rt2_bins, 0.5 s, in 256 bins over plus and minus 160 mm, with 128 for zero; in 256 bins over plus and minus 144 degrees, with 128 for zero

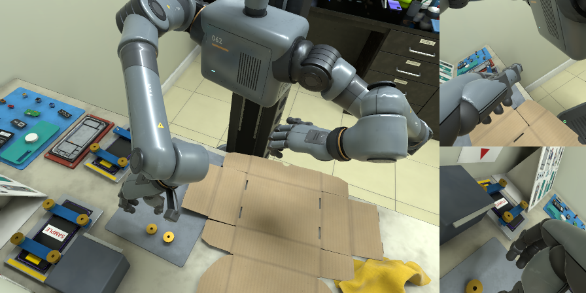R 588 56 910, -2 -1 -100, 42 -91 0, 42, tips 17 17 123, 26 76 124, 6 76 125, -13 40 67. L 296 288 1003, -20 -11 -97, -12 99 -9, 0, tips 67 -95 79, 27 -81 105, 6 -85 111, -16 -79 106. Camera 755 349 1516, -55 -33 -77, -57 82 5

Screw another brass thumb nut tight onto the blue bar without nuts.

0 136 144 106 128 128 148 143 128 128 128 128 128 128 128 128 128 128 128 128 128 128 128 128 128 128 255 128 128 128 128 128 128 128 128 128 128 128 128
